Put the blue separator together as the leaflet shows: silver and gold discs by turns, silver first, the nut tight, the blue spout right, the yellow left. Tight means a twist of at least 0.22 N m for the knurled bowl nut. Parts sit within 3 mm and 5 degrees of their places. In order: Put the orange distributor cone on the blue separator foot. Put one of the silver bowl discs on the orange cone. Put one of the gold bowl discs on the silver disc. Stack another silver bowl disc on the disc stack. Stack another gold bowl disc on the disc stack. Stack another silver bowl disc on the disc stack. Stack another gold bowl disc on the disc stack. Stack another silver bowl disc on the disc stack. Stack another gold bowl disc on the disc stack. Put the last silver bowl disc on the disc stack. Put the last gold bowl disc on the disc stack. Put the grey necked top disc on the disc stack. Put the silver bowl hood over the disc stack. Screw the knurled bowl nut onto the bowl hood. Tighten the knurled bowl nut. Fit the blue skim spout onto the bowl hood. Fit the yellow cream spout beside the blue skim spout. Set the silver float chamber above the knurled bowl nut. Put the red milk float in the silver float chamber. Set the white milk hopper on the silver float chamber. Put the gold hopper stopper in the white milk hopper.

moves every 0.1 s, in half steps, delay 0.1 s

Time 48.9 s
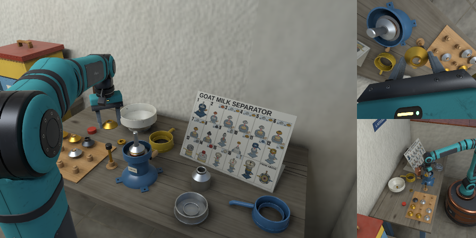C530 R438622462499600500407499464057

R618478448
R605496453
R578514466
R549528479
R523524490
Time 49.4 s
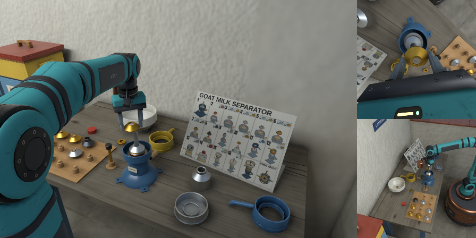C530 R457622454500600500407500464057

hold
hold
R501500498
hold
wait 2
R499510497
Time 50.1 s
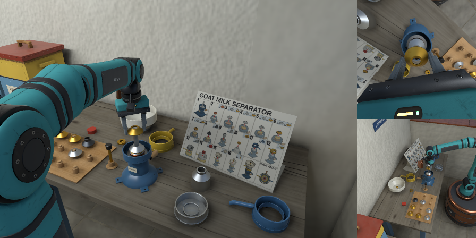C530 R459624453500600500407500464057

R499520497
R499526497
R501528498
R501534498
R501546498
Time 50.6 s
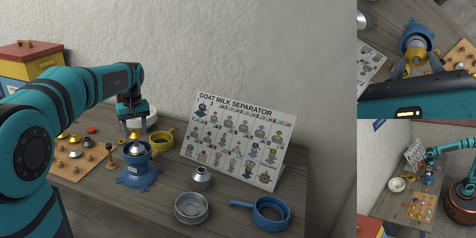C530 R459629453500600500407500464057

R500558500
R501562498
R499556497
R499542497
R499524497
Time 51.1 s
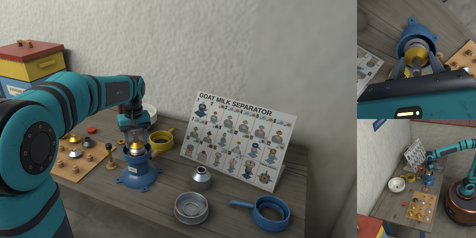C530 R459641453500600500407500464057

hold
hold
hold
R501498498500500500513
hold
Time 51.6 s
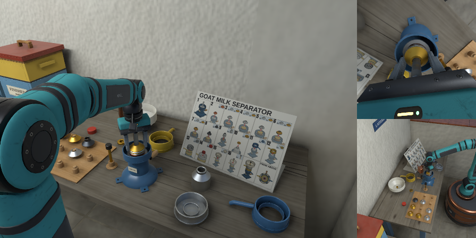C530 R458642453500600500407500464068

hold
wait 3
R499474497
R499448497
R501420498
R498408499
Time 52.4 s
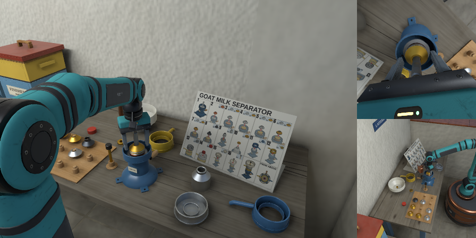C530 R458638453500600500407500464070

R490408503
R477416508
R447436520
R418460534500500500504
R391490543
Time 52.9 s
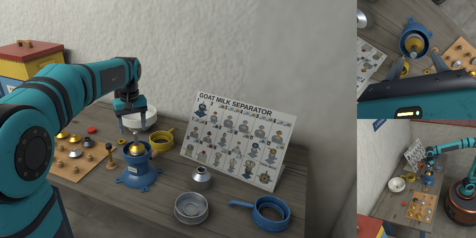C530 R455623455500600500407500464070

R377512550
R372530551
R372540552
R372548551
R372554551
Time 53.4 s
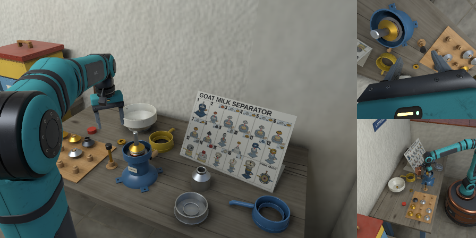C530 R432625465501600500407501464074

R375560549
R378564548
R380568547
R383570546
R387578546
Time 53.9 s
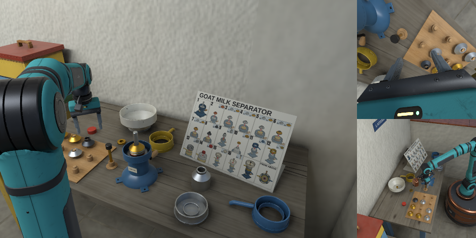C530 R404638476501600500407501464074

R392582543
R406586536
R425584531
R454574518
R477560508
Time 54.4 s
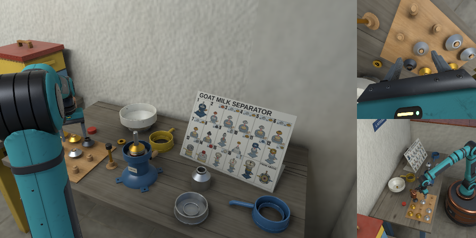C530 R384655484501600499407500464074

R493536502
hold
hold
R501500498
hold
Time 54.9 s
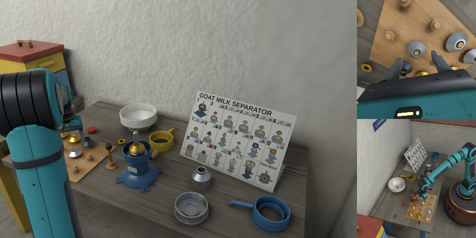C530 R382662485500600500407500464074

hold
R501512498
R501528498
R501542498
R501546498
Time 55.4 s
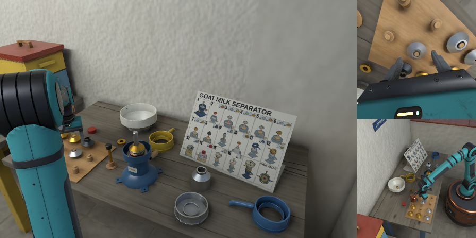C530 R382665485500600500407500464074

R501542498
R501538496
R501524498
R501512498
hold
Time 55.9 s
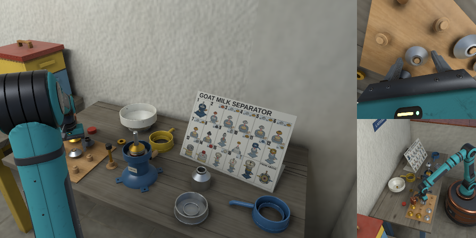C530 R382673485500600500407500464074

R501498498502500501460
R501496498502500501460
R501496498500500500460
R501496498500500500490
R501498498500500500490
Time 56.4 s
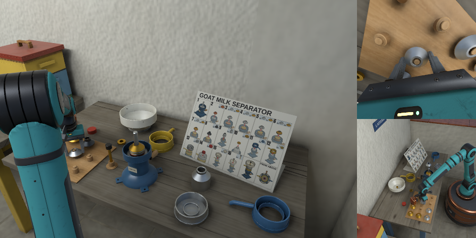C530 R382673485500600500407500464057

R501496498500500500490
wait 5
R501478498
R501458496
R509442495
R522438489
